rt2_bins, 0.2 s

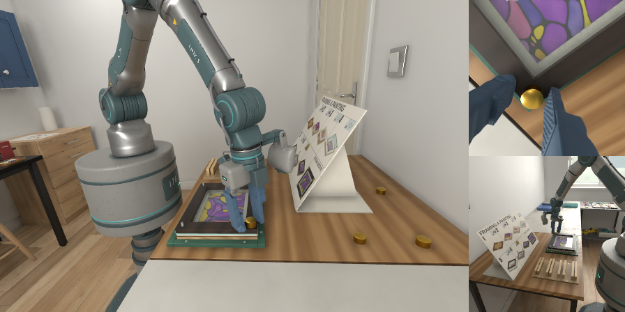R 495 -318 51, 8 4 -100, 79 61 9, 38. Base. Camera 520 -758 352, -13 94 -32, 99 11 -8

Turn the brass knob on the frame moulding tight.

0 124 132 128 129 129 214 159 128 128 128
